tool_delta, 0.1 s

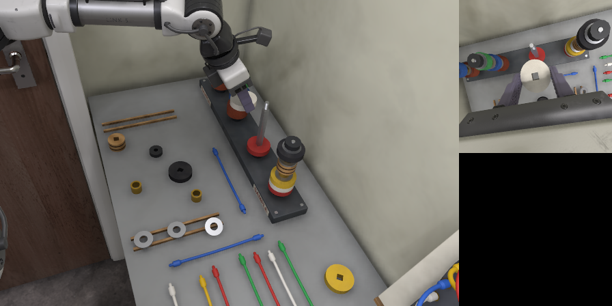R 70 532 644, 39 90 16, 38 0 -92, 52. Base. Camera 1555, 6 74 67, 100 -8 0

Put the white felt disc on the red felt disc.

R514502506500500501498
